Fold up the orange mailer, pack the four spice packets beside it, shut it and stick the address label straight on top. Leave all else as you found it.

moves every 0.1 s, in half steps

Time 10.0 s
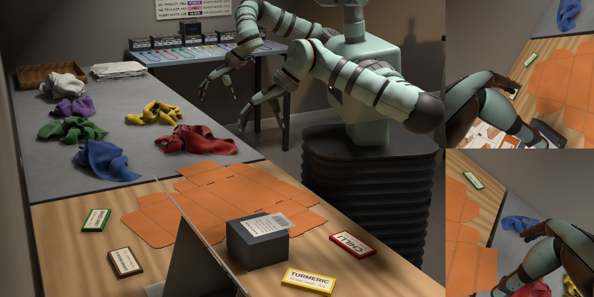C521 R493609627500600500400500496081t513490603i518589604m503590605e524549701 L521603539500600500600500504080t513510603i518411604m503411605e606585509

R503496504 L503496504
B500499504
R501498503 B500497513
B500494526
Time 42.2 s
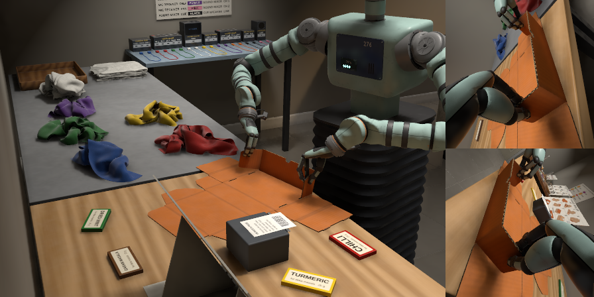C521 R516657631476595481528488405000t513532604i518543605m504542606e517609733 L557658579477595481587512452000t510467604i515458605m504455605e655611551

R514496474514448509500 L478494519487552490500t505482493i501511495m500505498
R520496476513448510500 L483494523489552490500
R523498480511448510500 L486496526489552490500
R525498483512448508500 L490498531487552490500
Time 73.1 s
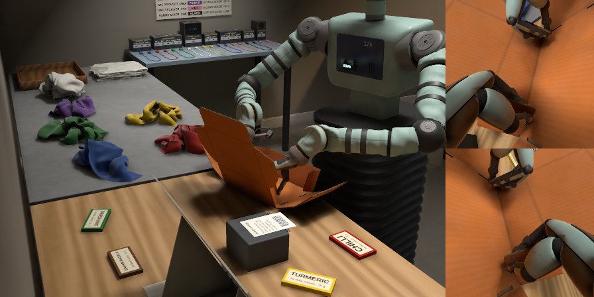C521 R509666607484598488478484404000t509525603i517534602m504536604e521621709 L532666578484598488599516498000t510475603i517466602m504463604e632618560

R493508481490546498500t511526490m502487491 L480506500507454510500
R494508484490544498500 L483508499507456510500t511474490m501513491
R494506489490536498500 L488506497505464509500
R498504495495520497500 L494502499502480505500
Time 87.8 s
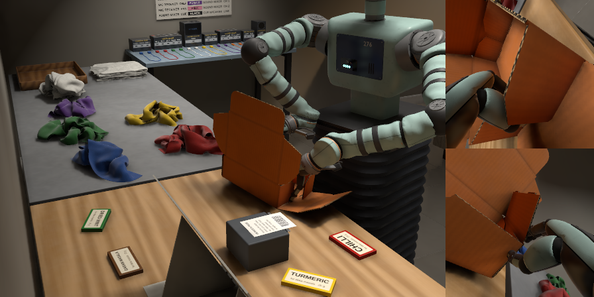C521 R527654634442578474429437468039t520539600i518592603m503590605e523578658 L542670576473594479575507434000t513476604i517466602m504466603e634602549

hold
hold
Rt495473506i501500500
R501498498500498500500t494470506
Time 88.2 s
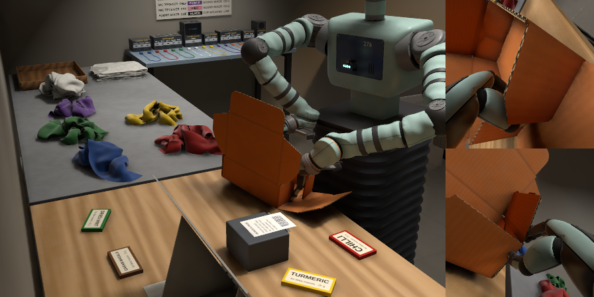C521 R526654634442578474429437468045t518532602i518591603m503590605e523578658 L542670576473594479575507434000t513476604i517466602m504466603e634602549

R498500495501486498500t494472504 Lt511474489m501510493
R496502489504472495500t499497500
R498502490504472495500t502510499i501502499
R501502494502484496500t503513499
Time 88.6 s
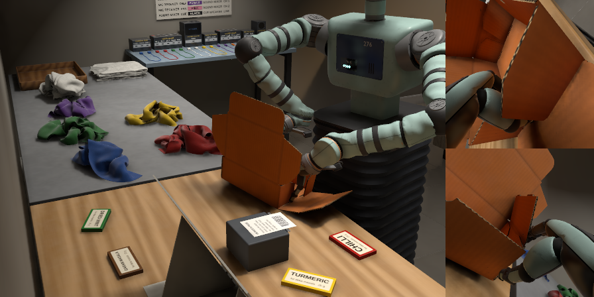C521 R526654633448579467433439458064t514514605i514590603m503590605e518578665 L542670576473594478575506434000t513476604i517467602m504466603e634601549

R503498499500500500500 L500498500500500500500
R503496499t501504500
Rt500502500
hold
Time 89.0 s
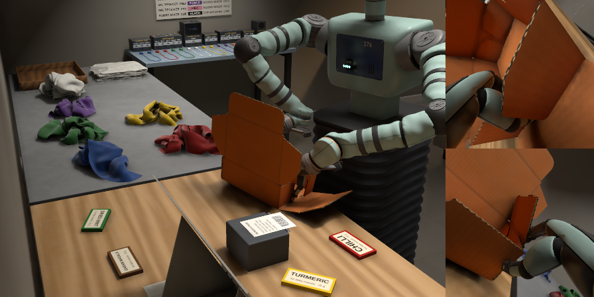C521 R525654633448579467433439458055t516522605i515590604m503590605e518578665 L542670575473594478575506434000t514476604i517467602m504466602e634601549

hold
R505502494504484497500e481508531
R508506488506470496500e463512560
R506510487506464496500e461516574 Lt510472488i498511493m501508494
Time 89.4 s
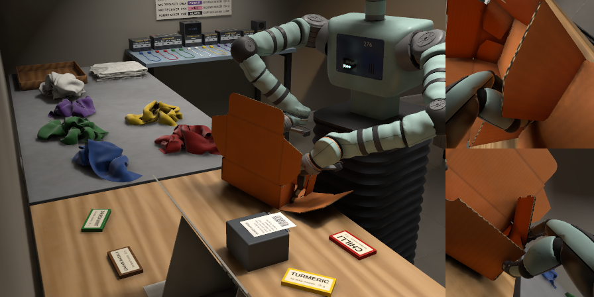C521 R526655632453580464436441451056t516522605i512591603m503590605e514579671 L542670575473594478575506434000t514478604i517467602m504467602e634601549

R506514487504462495500e465514574
R509518486504462495500i506500501e474512565
R511522485506466496500e481510551 Li498509495
R509524491510476493500t500502499e488506536
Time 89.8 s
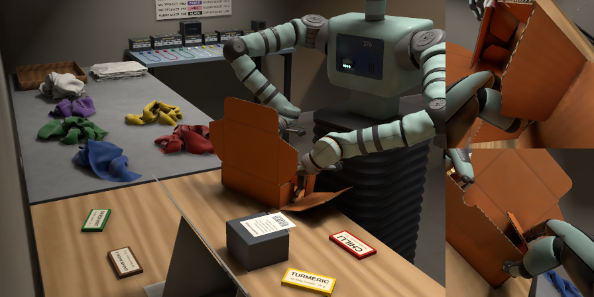C521 R527658629464582456449443435058t516522605i514593603m502592604e508582685 L542670575473594478575506434000t514478604i517468602m504467602e634601549

R506526496512484492500i501499500m502497501e494504522
R503520499510492493500i500501500m502493502
Ri501501500m502489503
Ri502504498m502488503
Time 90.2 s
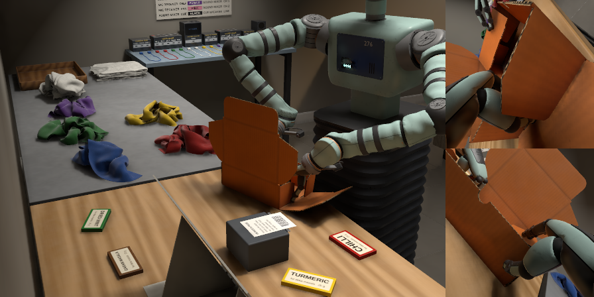C521 R528662628470585458452448430059t516524604i515593603m503598602e508583687 L542670575473594478575506434000t514478604i517468602m504467602e634601549

Ri503500500m500492503
Rt499491501i502495502m500482503
R503500499506500496500t497475501i501485504m500477503
R508496493512504497500t497472500i500492503m501479503e500496496
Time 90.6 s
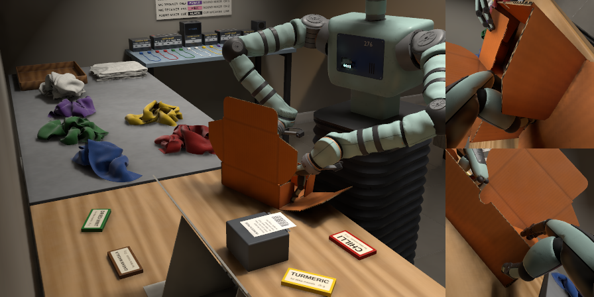C521 R528661628470586459452449429064t515515605i518588604m503594603e508582687 L542670575473594478575506434000t514477604i517467602m504467602e634601549

R508494493515506496500t498475498i500501500m501486503e502500496
R507494494515506496500e500494496 L501500503
R503492499518502495500m500494502e497484501
R499490502519494493500m499496502
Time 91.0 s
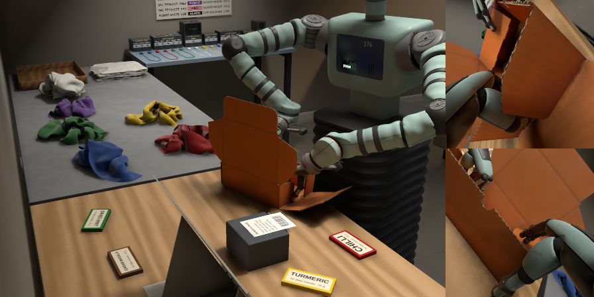C521 R529660626470590468449456426081t513491604i518588604m504585605e507581687 L542670575473594478575506434000t515477604i517467602m504466602e634601549

R493488506518480489500
R487488509520466485500m499498501
R483490512515458487500m499500500
R482494509508454493500m499501500 Lt508473488i498511493
